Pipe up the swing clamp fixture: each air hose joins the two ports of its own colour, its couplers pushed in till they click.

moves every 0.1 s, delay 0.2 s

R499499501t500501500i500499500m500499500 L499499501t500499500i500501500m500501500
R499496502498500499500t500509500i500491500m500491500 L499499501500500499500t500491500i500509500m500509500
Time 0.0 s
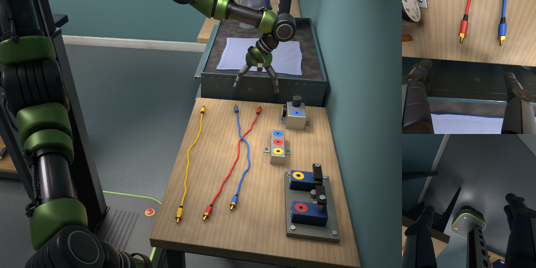C536 R467653326501600499413500451126t500425646i512574647m488574647e419577396 L548652528500600500402500519126t500575645i512426647m488426647e486566541

R499492502494500498500t500512500i500488500m500488500 L499500501500500498500t500488500i500512500m500512500
R500484507489499495500t500511499i500489499m500489499 L499501501500500497500t500489500i500511500m500511500
R502475512485498493500t500510499i500490499m500490499 L499501501500500496500t500489500i500511500m500511500
R506468523483496493500t500511500i500489500m500489500 L499501502500500495500t500489500i500511500m500511500
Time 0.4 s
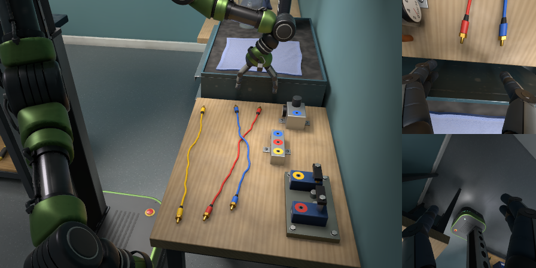C536 R467652326502600496413499451111t500435646i512563647m488563647e419578398 L549653528501600500402501519112t500565646i512436647m488436647e485567541

R511464534482493493500t500512500i500488500m500488500 L499501502500500494500t500489500i500511500m500511500
R514467543482489495500t500512500i500488500m500488500 L499500502500500493500t500489500i500511500m500511500
R516472547483485498500t500512500i500488500m500488500 L498500501500500493500t500489500i500511500m500511500
R516479547485482501500t500512500i500488500m500488500 L497499501500500493500t500489500i500511500m500511500
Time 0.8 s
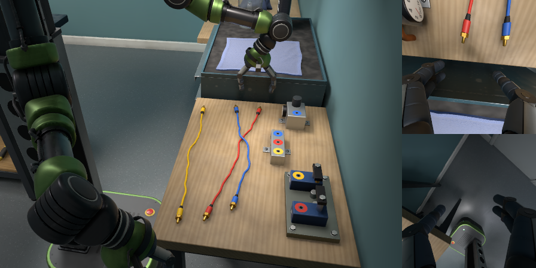C536 R470642333510597477416496447084t500449645i512550647m488550647e414586413 L549653528507600500402507519086t500552646i512449647m488449647e482570542

R515484546486481503500t500502500i500499500m500499500 L497498501500500494500t500489500i500511500m500511500
R514488544488480504500t500513498i500490499m500490499 L497497501501500494500t500495499i500504499m500504499
R513490543488480505500t500504500i500496500m500496500 L497496501501500493500t500480495i500516497m500516497
R512491541489479505500t500504500i500495500m500495500 L498495500501500493500t500495499i500504499m500504499
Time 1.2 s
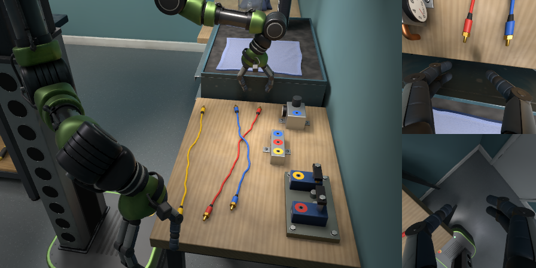C536 R476635348515591462428484433064t500459645i512540647m488540647e410591429 L549653529514599500403514519060t500539646i512462647m488462647e476575543

R512492540489479506500t500515497i500488498m500488498 L497494501500500493500t500482496i500515498m500515498
R511493538490479506500t500500501i500499500m500499500 L498492501500500493500t500507502i500496501m500496501
R511494537490479506500 L497491501500500493500
R510495536490479506500t500492501i500505501m500505501 L497490501500500493500
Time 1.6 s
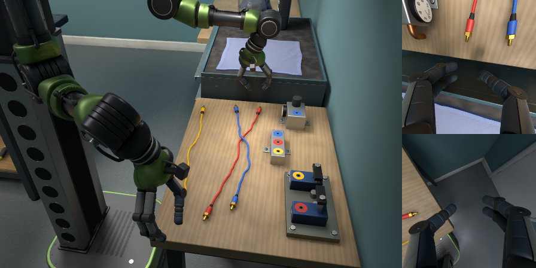C536 R480632361519587455447470421041t500472644i512530646m488530646e406593437 L548651529522598501404521519034t500524643i512473645m488473645e470579543

R510496536490479506500 L496490501500500493500i500496501m500496501
R509496535491479507500 L495490502500500493500
R510496534491479507500 L495489502501500493500
R509497534491479507500 L494489503501500493500
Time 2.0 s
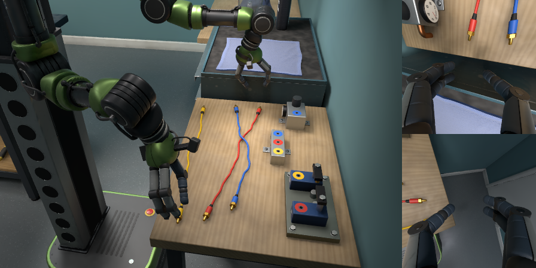C536 R485630373525583450470457415052t500465645i512534646m488534646e403593442 L548648529530595501406529519052t500535645i512466646m488466646e464582544

R509497534491479506500 L493488503500500493500
R509497533492479506500 L492488504500500493500
R509497533492479506500 L491488504500500493500
R509498533492479507500 L490488504501500493500
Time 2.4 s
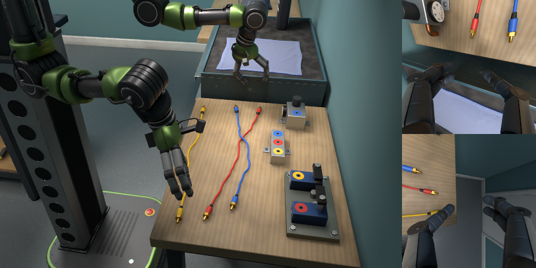C536 R488629384530580448495447416052t500464645i512534646m488534646e400593445 L546645530537593501409537520052t500535645i512466647m488466647e458585545

R510499533492478507500 L489488505501500494500
R511499533492478507500 L488488505500500494500
R511499533492478507500 L487488506500500494500
R511499533492479506500 L485488506500500494500
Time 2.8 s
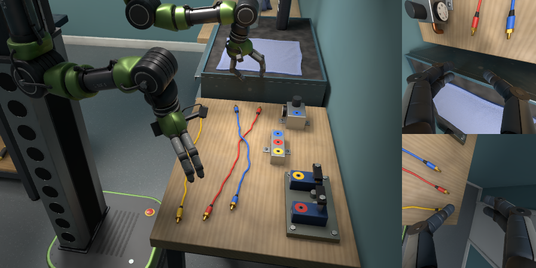C536 R492629395537578449520440423052t500464645i512534646m488534646e399593446 L543641531544590502412543520052t500535645i512466647m488466647e451588547

R511500534492479506500 L484488507500500494500
R512501535492478507500 L484488507500500495500
R512502536492478507500 L483489507500500495500
R514502537493478507500 L483490507501500496500
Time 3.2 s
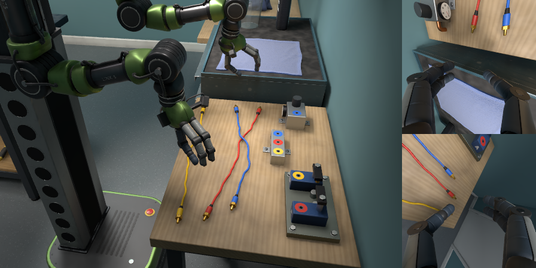C536 R496629406543576451542435436052t500464645i512534646m488534646e398593446 L539637533550586502415549520052t500535645i512466647m488466647e443591549

R514504538493479507500 L483491507501500496500
R515505538494480507500 L485493507500500496500
R514506536494481507500 L487495506500500495500
R512505532496484506500 L490496504500500495500
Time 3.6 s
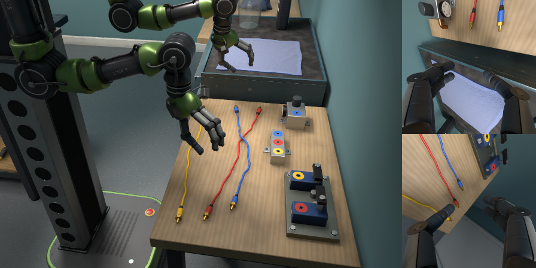C536 R502630418549576456561435455052t500464645i512534646m488534646e401593445 L534633535555584502418553520052t500535645i512466647m488466647e436592550

R510505526497488505500 L493497503
R507504518498492503500 L495498501500500497500
L497499501
hold
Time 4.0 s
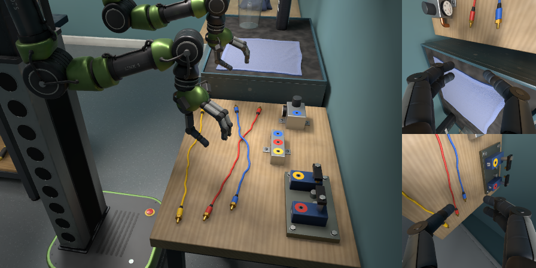C536 R506632429551577461572438470052t500464645i512534646m488534646e405593446 L531632537559581502420557520052t500535645i512466647m488466647e430593552

R499499501
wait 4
R498499500 L499499500
L498499500
hold
hold
hold
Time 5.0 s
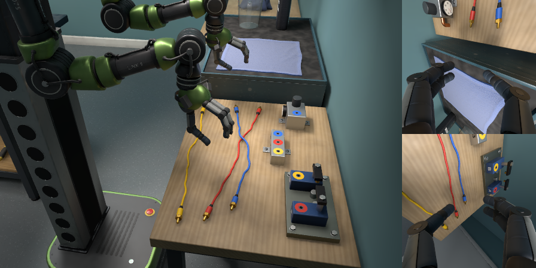C536 R507632430551577462574438472052t500464645i512534646m488534646e406593446 L531632537560580502421558520052t500535645i512466647m488466647e428593552

hold
B500496502
B501485507
B502469513
B503455519
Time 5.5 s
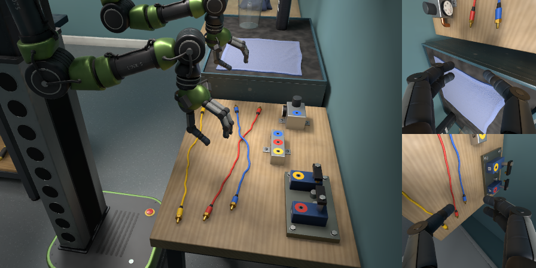C536 R507632430551577462574438473052t500464645i512534646m488534646e406593445 L530632537560580502421558520052t500535645i512466647m488466647e428593552

B504446523
B505442526
B505444525
L500500503 B504450522
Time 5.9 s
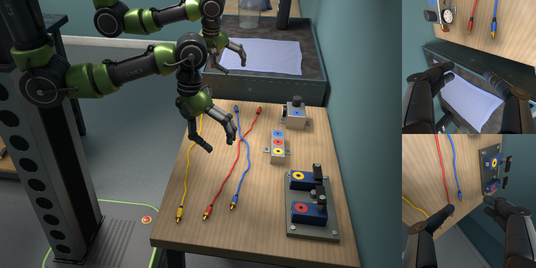C536 R508632421553577464575438476052t500464645i512534646m488534646e407593430 L527632528559580505420558516052t500535645i512466647m488466647e424593538

B503461517
B502475512
B501490505
hold
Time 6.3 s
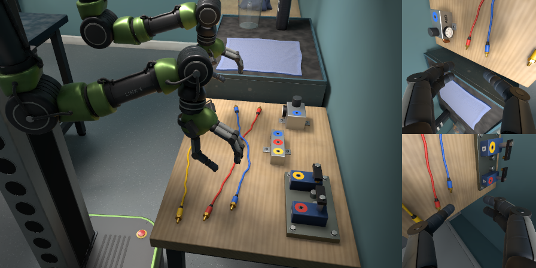C536 R511633405555577468576438481052t500464645i512534646m488534646e410593410 L523632514559580509419558511052t500535645i512466647m488466647e420593519

hold
hold
hold
hold
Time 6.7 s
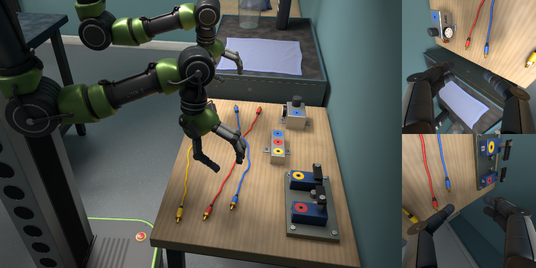C536 R512632406555577468576438482052t500464645i512534646m488534646e410593408 L522632515559580509419558510052t500535645i512466647m488466647e419593517

R499501497 L499500497 B500500500
R499505499e501505500 L499505499e501506500
R499513501e501514500 L499513501e501514500
R499522502e501522500 L499523502e500522500
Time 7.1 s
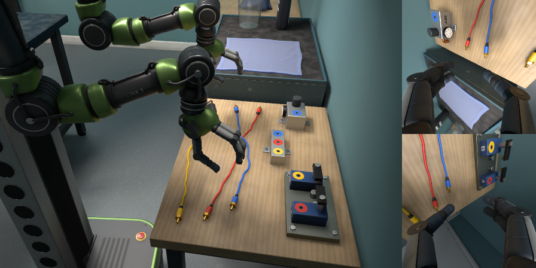C536 R512632405555577468576438481052t500464645i512534646m488534646e410593408 L522632514559580509419558510052t500535645i512466647m488466647e419593517

R499530501e500526500 L499530501e500526500
R499531500e500527500 L499531500e500527500
R499530499e500527500 L499529499e500527500
R499526499e500527500 L498526499e500527500
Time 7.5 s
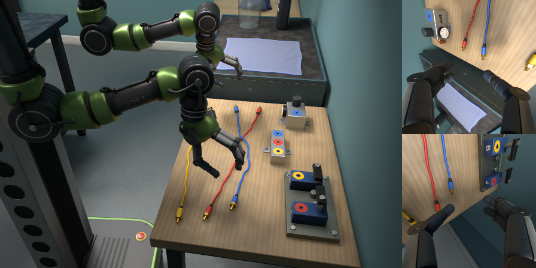C536 R512639406555577468576438482052t500464645i512534646m488534646e410599408 L522639514559580509419558510052t500535645i512466647m488466647e419599517

R499521500e501527500 L498521500e501527500
R499513500e502520500 L498513500e502520500
hold
hold
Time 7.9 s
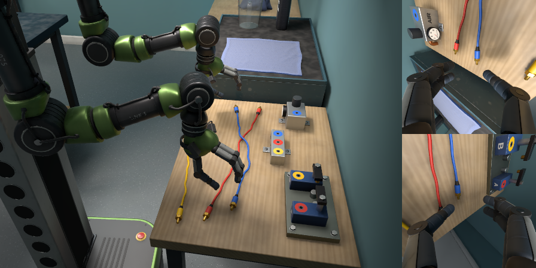C536 R512648405555577468576438482052t500464645i512534646m488534646e410608408 L522648514559580509419558510052t500535645i512466647m488466647e419608517

L500500500
hold
hold
hold
Lt500484500i500484500m500484500
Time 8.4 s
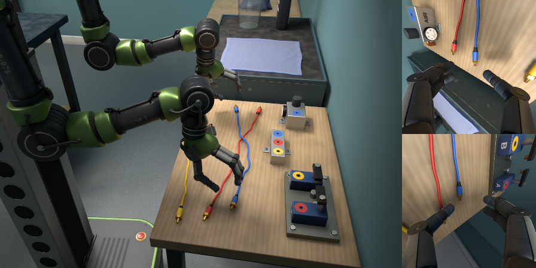C536 R512650405555577468576438482052t500464645i512534646m488534646e410611408 L522650514559580509419558510052t500535645i512466647m488466647e419611517

Lt500474498
Lt500471494
Lt500471491
hold
hold
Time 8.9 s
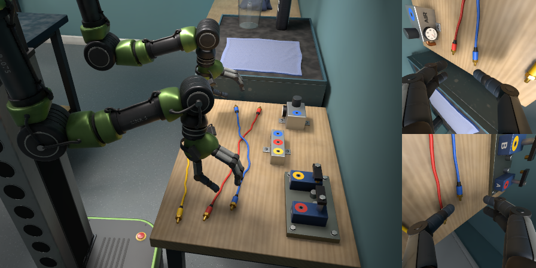C536 R512650405555577468576438482052t500464645i512534646m488534646e410611408 L522650514559580509419558510044t500512644i512451647m488451647e419611517

Li500499500m500499500
Lt500498499
hold
hold
Rt500518500i500517500m500517500
